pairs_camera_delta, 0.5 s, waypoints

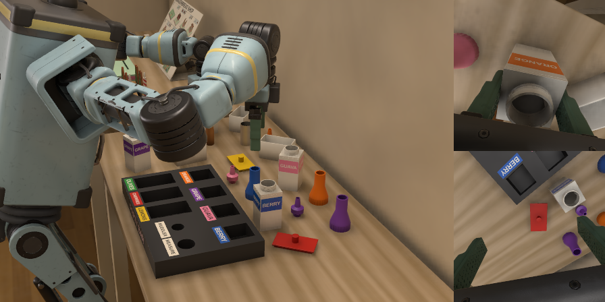R 67 -38 1329, 1 90 43, 13 -43 89, 110. L -68 -138 2030, 0 90 43, 88 -20 43, 56. Base. Camera 829, -1 -90 -43

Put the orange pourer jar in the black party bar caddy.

R: position x=+0 y=+0 z=+0 rotation rx=-0.1 ry=-0.2 rz=-0.3 | L: position x=+18 y=-38 z=-32 rotation rx=+0.3 ry=-0.4 rz=-0.1 grip=-5 | base forward=+0 left=+0 turn_left=+0.0
